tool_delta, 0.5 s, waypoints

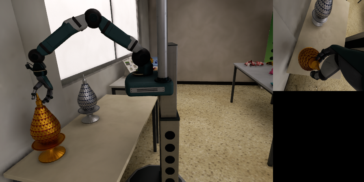R -565 308 892, -42 80 -44, 54 61 58, 43, tips 15 18 124, 24 76 125, 7 76 125. Base. Camera 677, -2 31 95, 100 6 0

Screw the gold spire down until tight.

R506498502500422397501t501499501i500500500m500499500 B500500500
